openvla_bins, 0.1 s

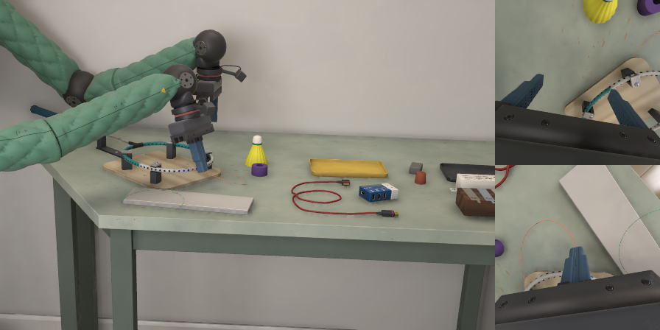R -109 5 1694, 26 96 11, -54 24 -81, 0. L -106 -116 1931, -3 95 31, -17 30 -94, 110. Camera 1388, 3 -95 -31

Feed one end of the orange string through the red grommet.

127 128 128 128 137 131 9 128 128 128 128 128 128 255
